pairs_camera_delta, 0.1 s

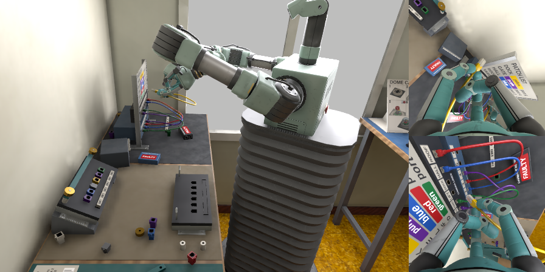R -182 -196 1327, -39 84 37, 74 53 -42, 15, tips 0 27 100, 9 3 147, -9 2 147. L -175 -182 1121, -89 42 21, -46 -83 -31, 15, tips 0 -27 100, 10 -5 147, -7 -3 146. Base. Camera 697, 5 -88 -48

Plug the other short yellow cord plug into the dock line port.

R: position x=-9 y=-23 z=+32 rotation rx=+8.1 ry=-9.8 rz=+1.5 grip=-15 index index_x=-10 index_y=-1 index_z=-4 middle middle_x=+10 middle_y=-1 middle_z=-4 | L: position x=-8 y=-4 z=+55 rotation rx=+0.0 ry=+8.2 rz=+2.7 grip=+2 index index_x=-19 index_y=+3 index_z=-10 middle middle_x=+19 middle_y=+1 middle_z=-10 | base forward=+0 left=+0 turn_left=+0.0
